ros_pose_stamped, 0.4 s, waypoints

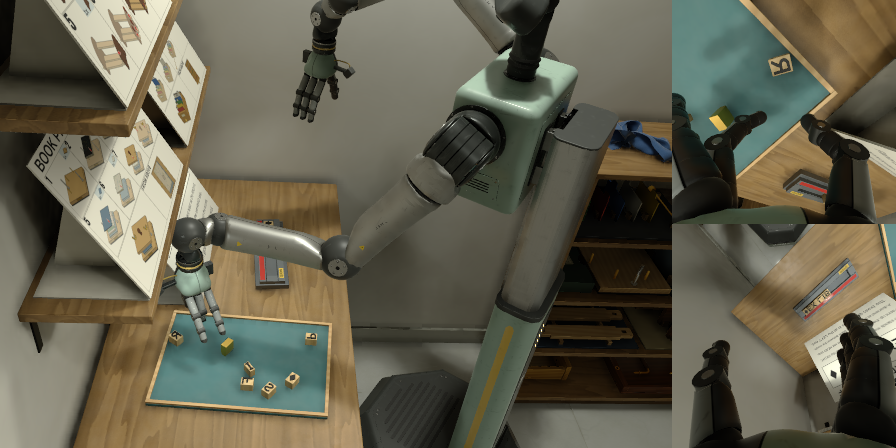R 546 2 425, 0 0 -100, 0 100 0, 126, tips 0 -75 145, 23 74 147, 0 74 147, -23 74 147. L 532 518 83, 1 -2 -100, 93 -38 1, 39, tips 0 29 145, 23 -102 129, 0 -28 147, -23 -103 129. Base. Camera -262 1307 1205, 38 -70 -61, -84 -54 9
right_pose: {position: {x: 0.5456, y: 0.0016, z: 0.4255}, orientation: {x: 0.000, y: -1.000, z: 0.001, w: 0.001}}
right_gripper: {position: 0.1261}
right_thumb: {thumb_x: 0.0000, thumb_y: -0.0753, thumb_z: 0.1451}
right_index: {index_x: 0.0230, index_y: 0.0736, index_z: 0.1467}
right_middle: {middle_x: 0.0000, middle_y: 0.0736, middle_z: 0.1467}
right_ring: {ring_x: -0.0230, ring_y: 0.0736, ring_z: 0.1467}
left_pose: {position: {x: 0.5320, y: 0.5183, z: 0.0825}, orientation: {x: 0.830, y: 0.558, z: -0.003, w: 0.009}}
left_gripper: {position: 0.0392}
left_thumb: {thumb_x: 0.0000, thumb_y: 0.0289, thumb_z: 0.1446}
left_index: {index_x: 0.0230, index_y: -0.1024, index_z: 0.1289}
left_middle: {middle_x: 0.0000, middle_y: -0.0279, middle_z: 0.1469}
left_ring: {ring_x: -0.0230, ring_y: -0.1027, ring_z: 0.1289}
base: {forward: 0.0000, left: 0.0000, turn_left: 0.000}

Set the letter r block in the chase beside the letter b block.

right_pose: {position: {x: 0.5454, y: 0.0014, z: 0.4255}, orientation: {x: 0.000, y: -1.000, z: 0.001, w: 0.001}}
left_pose: {position: {x: 0.5465, y: 0.5652, z: 0.0751}, orientation: {x: 0.733, y: 0.681, z: -0.001, w: 0.005}}
left_gripper: {position: 0.0395}
left_thumb: {thumb_x: 0.0000, thumb_y: 0.0283, thumb_z: 0.1445}
left_index: {index_x: 0.0230, index_y: -0.1021, index_z: 0.1289}
left_middle: {middle_x: 0.0000, middle_y: -0.0281, middle_z: 0.1468}
left_ring: {ring_x: -0.0230, ring_y: -0.1024, ring_z: 0.1289}
